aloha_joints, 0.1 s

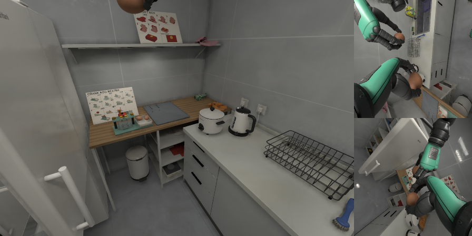R joints 129 32 -58 88 104 -97 7, 343 -56 1620, 32 -4 -95, 51 85 14, 39, tips 15 18 124, 24 70 125, 6 73 125, -10 43 56, -22 42 51. L joints 146 30 -96 69 134 -88 -60, 425 80 1609, 55 11 -83, 12 97 21, 49, tips 15 -13 124, 24 -78 125, 6 -77 125, -10 -43 56, -22 -42 51. Torso joints 446. Base. Head 0 28. Camera 93 -2 1534, 88 0 -47, 0 -100 0
[2.543, 0.523, -1.668, 1.202, 2.332, -1.534, -1.040, 0.51, 0.015, -0.013, 0.124, 0.024, -0.078, 0.125, 0.006, -0.077, 0.125, -0.010, -0.043, 0.056, -0.022, -0.042, 0.051, 2.247, 0.564, -1.017, 1.537, 1.814, -1.685, 0.123, 0.40, 0.015, 0.018, 0.124, 0.024, 0.070, 0.125, 0.006, 0.073, 0.125, -0.010, 0.043, 0.056, -0.022, 0.042, 0.051, 0.446, 0.000, 0.000, 0.000, -0.001, 0.488]

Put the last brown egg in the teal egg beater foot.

[2.546, 0.530, -1.667, 1.208, 2.333, -1.535, -1.039, 0.36, 0.015, -0.026, 0.123, 0.023, -0.074, 0.125, 0.006, -0.071, 0.124, -0.011, -0.042, 0.056, -0.022, -0.042, 0.051, 2.250, 0.560, -1.017, 1.537, 1.814, -1.686, 0.127, 0.25, 0.014, 0.026, 0.123, 0.023, 0.069, 0.125, 0.007, 0.067, 0.124, -0.010, 0.043, 0.056, -0.022, 0.042, 0.051, 0.446, 0.028, -0.045, 0.010, -0.001, 0.488]
